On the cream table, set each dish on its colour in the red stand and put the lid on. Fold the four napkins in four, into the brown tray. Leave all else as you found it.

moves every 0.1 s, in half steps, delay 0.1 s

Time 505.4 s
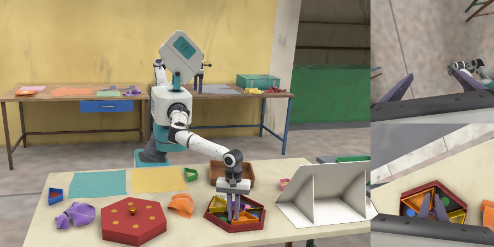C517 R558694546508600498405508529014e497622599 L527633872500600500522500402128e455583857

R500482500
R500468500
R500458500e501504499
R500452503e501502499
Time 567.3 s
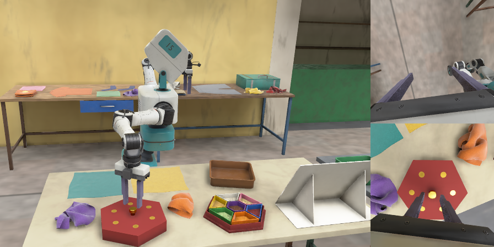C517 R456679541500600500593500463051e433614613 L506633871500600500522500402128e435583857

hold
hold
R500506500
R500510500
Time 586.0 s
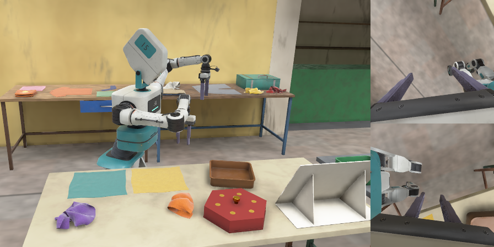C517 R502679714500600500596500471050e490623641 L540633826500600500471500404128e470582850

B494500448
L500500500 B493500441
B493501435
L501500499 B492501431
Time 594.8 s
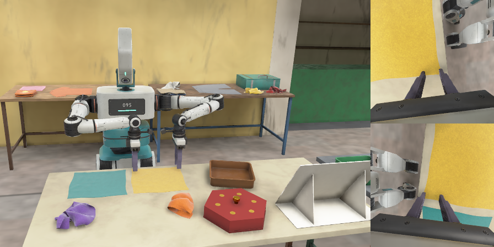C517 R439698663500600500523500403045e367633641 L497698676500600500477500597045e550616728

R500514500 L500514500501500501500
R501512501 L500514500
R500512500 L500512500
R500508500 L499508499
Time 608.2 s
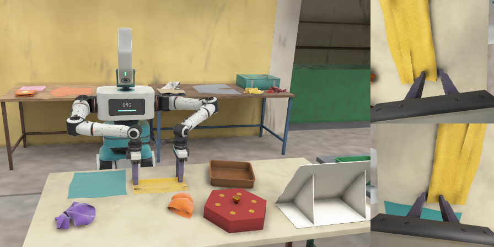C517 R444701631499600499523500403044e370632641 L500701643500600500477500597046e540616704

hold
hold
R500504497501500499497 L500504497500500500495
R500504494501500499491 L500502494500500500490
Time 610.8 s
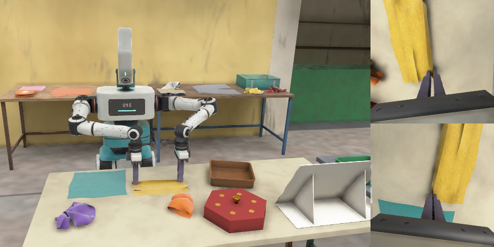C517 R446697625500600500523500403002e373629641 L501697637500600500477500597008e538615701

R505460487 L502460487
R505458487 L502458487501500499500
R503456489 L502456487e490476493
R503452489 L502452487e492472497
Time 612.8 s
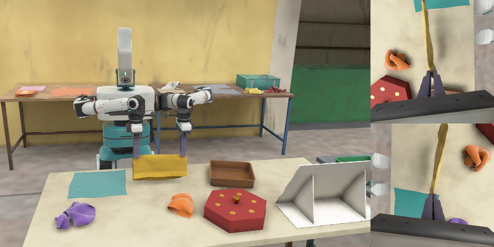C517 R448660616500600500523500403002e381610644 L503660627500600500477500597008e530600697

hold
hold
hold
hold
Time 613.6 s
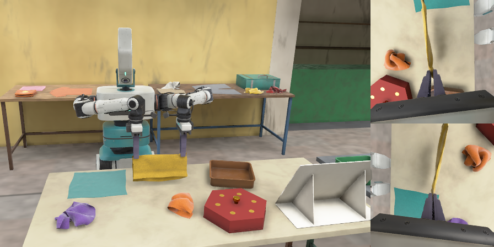C517 R448660616500600500523500403002e381610644 L503660627500600500477500597008e530600697

hold
hold
hold
hold
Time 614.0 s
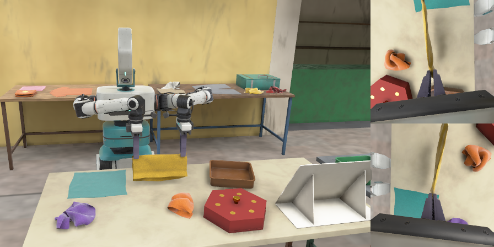C517 R448660616500600500523500403002e381610644 L503660627500600500477500597008e530600697

hold
hold
hold
hold
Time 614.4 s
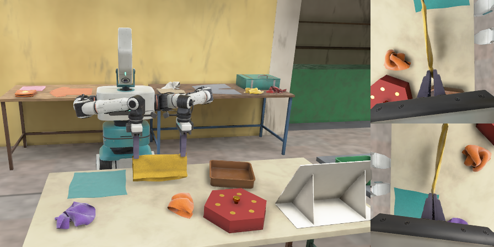C517 R448660616500600500523500403002e381610644 L503660627500600500477500597008e530600697

R502504496 L502504496
R503508489 L502510490
R504516480 L505518482
R505524476 L505522476
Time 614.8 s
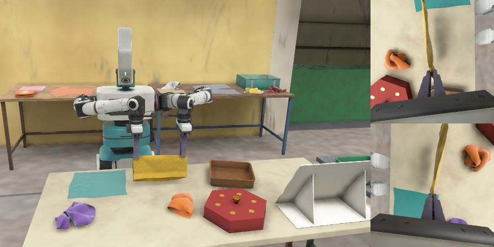C517 R449661614500600500523500403002e383611645 L503661626500600500477500597008e529601695

R506528478 L504526477499500501500
R505526485 L503528483
R501524499 L501526499
R497524514499502499500 L497524517
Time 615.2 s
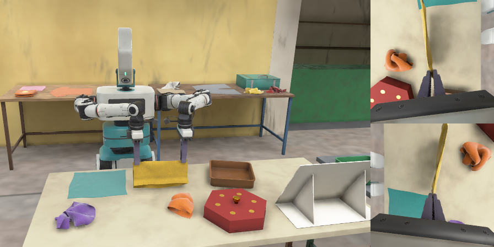C517 R450667610500600500523500403002e385613645 L504667622500600500477500597008e528604693

R493522528 L493520528497500500500
R492520535499500499500 L492518535497500500500
R492518538496500498500 L492518538497500500500
R490520536494500500500 L490520536496500498500e524498532
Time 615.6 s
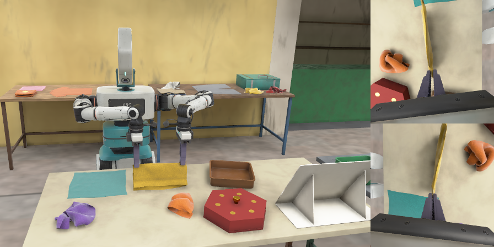C517 R448672616501600498522498402002e377616642 L503672628500600498477502597008e534606699

R492522535494500500500 L490522534493500498500
R493524534493500498500 L492524532493500498500
R493526531492500497500 L493526531493500498500
R493528528492500497500 L495528530492500500500
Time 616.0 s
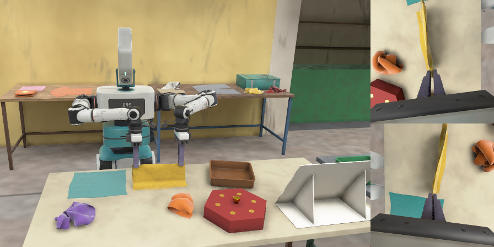C517 R447677624502600492522492403002e371619641 L501677636502600493477508597008e539607706

R493528528490500498500 L495528530490500498500
R495528530492500500500 L495528530490500498500
R495528530493500498500 L493528528490500498500
R493528528492500497500 L493528528493500498500
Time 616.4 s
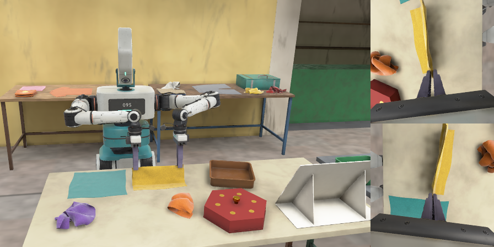C517 R445683630503599485522485404002e368622640 L500683642503599485478516596008e543610712

R492528529490500498500 L493528528492500497500
R493528528490500498500 L493528528490500498500
R495528530492500497500 L495530530490500498500
R495528530493500498500 L493530528490500498500
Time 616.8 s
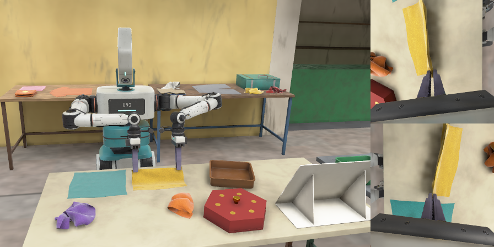C517 R444689637505597478521477405002e366624640 L498689648505597478478523595008e546613718

R493528528492500500500 L493528528490500498500
R493528528490500498500e504520502 L493528531493500498500
R493526528490500498500 L493526528493500498500
R493524525493500498500 L494524522493500498500
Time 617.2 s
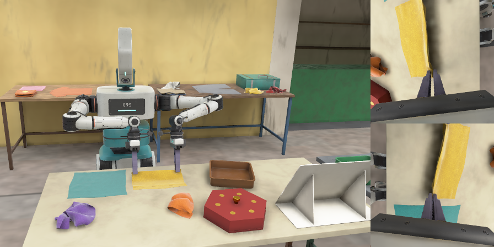C517 R442696643507596471521470407002e366628640 L497696655506595471478530593008e548616723

R497518517494500500500 L495518518493500498500
R497512511496500498500 L498510513
R500504506 L500506506
hold
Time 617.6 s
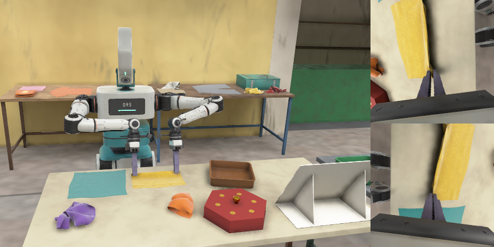C517 R441699647508594467520466408002e367629640 L496699658507594467479534592008e549618725

R500500500 L500500500
hold
R500500500500500500504 L500500500499500499504
L500500500
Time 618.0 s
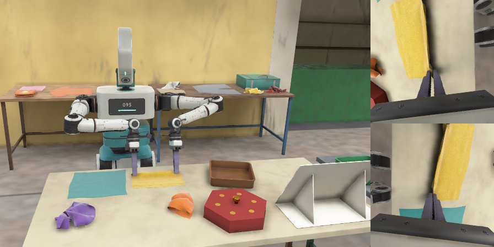C517 R442699647508594467520466408002e367629640 L496699658508594467479534592008e549618724

R500500500500500500510 L500500500500500500510
L500498500500500500503
R500498500500500500509 L501496499500498500513
R500496500
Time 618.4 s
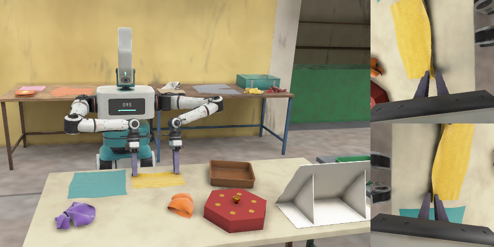C517 R442699647508594467520466408021e367629640 L496699658508594467478534592018e549618724

R500494500500500500507 L500496500500500500510
R499490501 L500490503e500490503
R498484504 L498484504
R498470510 L497472508
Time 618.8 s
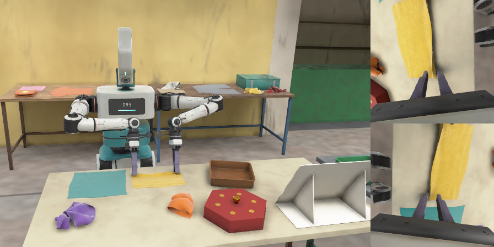C517 R441697647508594467520466408028e367628640 L496697659508594467478534591028e549616725

R497460511 L495460513
R490460510 L494460511501494501500
R483464505501500501503 L493466504503488503503
R475476496506500503500 L490478495501482504500
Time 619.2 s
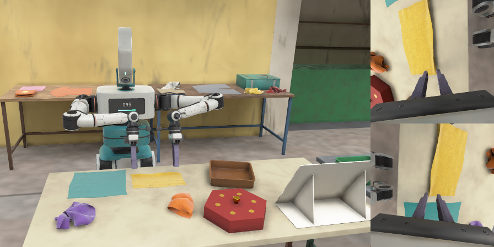C517 R439688649508594467520466408028e366624640 L494688661508594468474533591028e549614726

R466486490507500502505 L488490487503474506505
R459492486507500502500 L485498484505470506500
R460494483507500502503 L484500482504468507500e480482458
R460494483507500502500 L486500483504466507500e480484461
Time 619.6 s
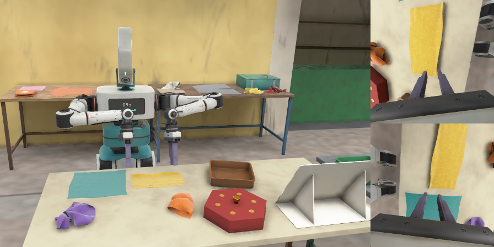C517 R431686646507596472521472406034e356623640 L491687657510596472454529584033e546611718

R458494484507500502500 L486498483504468507500
R459494486507500502500 L485500484504468507500
R461496484506500503500 L485500484504468507503
R460494483507500505503 L484498482504468507500
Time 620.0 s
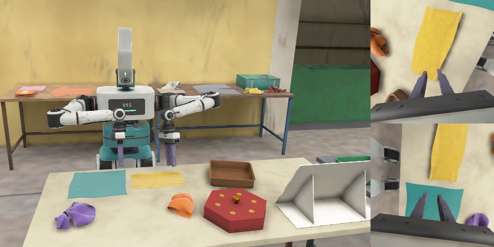C517 R422684643506597477521477405034e345623640 L488687654511597478432524570033e542610710

R458494484508500503504 L484498482504468507505
R458494484507500502500 L485500484504468507500
R458494484507500502500 L485500484504468507500
R460494483507500502500 L484500482504468507500
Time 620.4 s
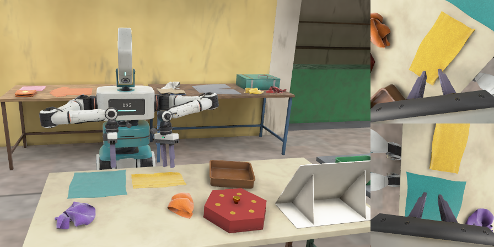C517 R413683639504598483522482404038e336623643 L485687650511598484416517552038e538609704

R460494483507500502500 L485498481505468506500
R458494484506500503500 L485498481504468504500
R459494486506500503504 L484500482503468506504
R461494484507500502500 L482500484504468507500e485496481
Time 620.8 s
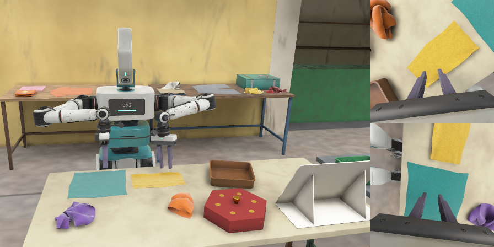C517 R404682636503599488522487403038e327623646 L481687646509599490405512530038e534610698

R458494484508500503505 L484498482504468507505e482492481
R458494484507500502500 L484498482504470507500
R458494484507500502500 L484500482504468507500
R460492483506500503500 L484500482504468507500
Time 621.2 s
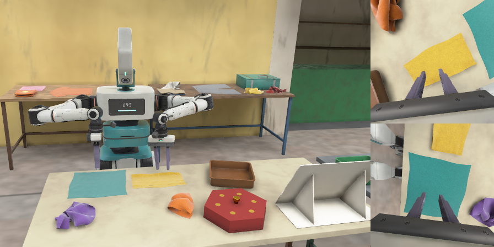C517 R394680632501600494523494403043e320623649 L477686642505600496400505503043e530609694

R461492484506500503500 L484498482503468506500
R462494486507500502503 L484498482503470506500
R464496487507500502500 L485500484503472506503
R474496489 L489500488503480506500
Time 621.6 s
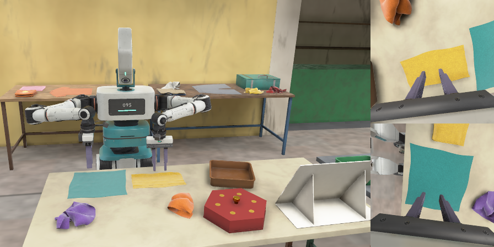C517 R386679629500600499523499403046e315622652 L474686638502600499402502483043e527610690

R485496492501500501500 L493500493501488504500
R492498497501500501500
hold
hold
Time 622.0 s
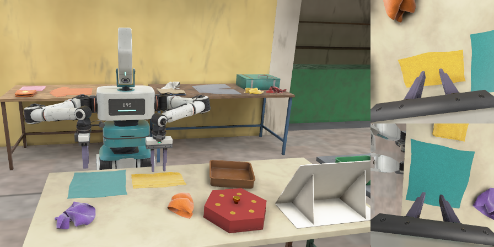C517 R384678628500600500523500403046e314622653 L473686637500600500403500477046e527611690

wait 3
L499506501
L499516501
L498530504
L497540506
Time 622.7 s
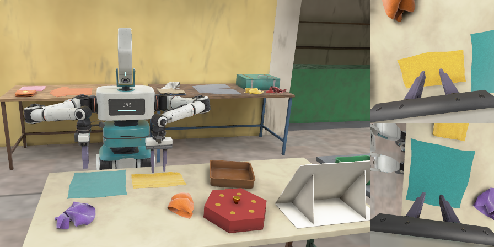C517 R384678628500600500523500403046e314622653 L473688638500600500403500477046e527612689

L498540507
L497536506e496508496
Re500494500 L500528503e497504497
L500520500e497506497
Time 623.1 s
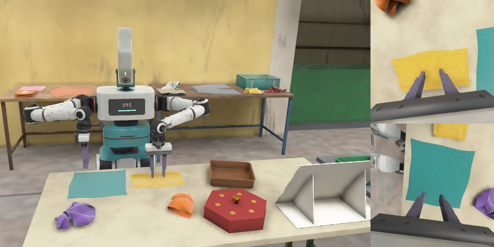C517 R384678628500600500523500403046e314622653 L472697639500600500403500478046e527615689

L500516500500498500500e501512499
L500514500e501512499
L500510500e499502499
L500508500
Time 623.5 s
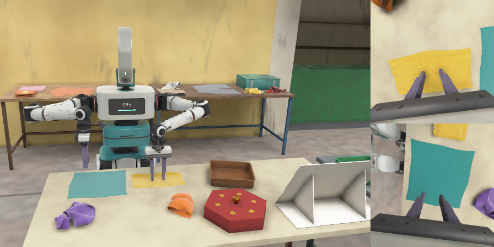C517 R384678628500600500523500403046e314621653 L472700639500600500403500477046e526617688

L500502500500500500497
hold
L500502500
L500502500500500500509
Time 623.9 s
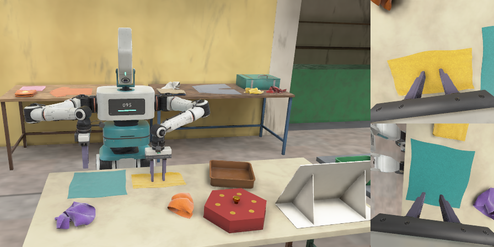C517 R384678628500600500523500403046e314622653 L472701639500600500403500477046e526616688

hold
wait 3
L500502500500500500494
hold
hold
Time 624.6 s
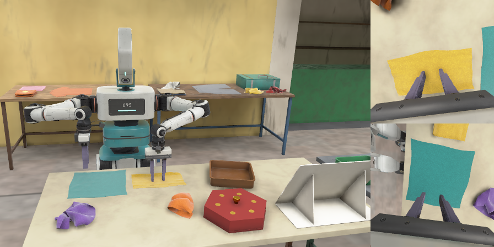C517 R384678628500600500523500403046e314622653 L472701639500600500403500477045e526616688

hold
hold
hold
L500502500500500500495
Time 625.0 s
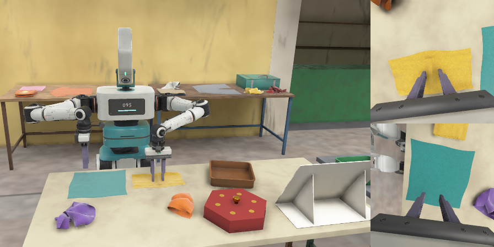C517 R384678628500600500523500403046e314622653 L472701639500600500403500477039e526616688

hold
hold
hold
L500502500500500500495
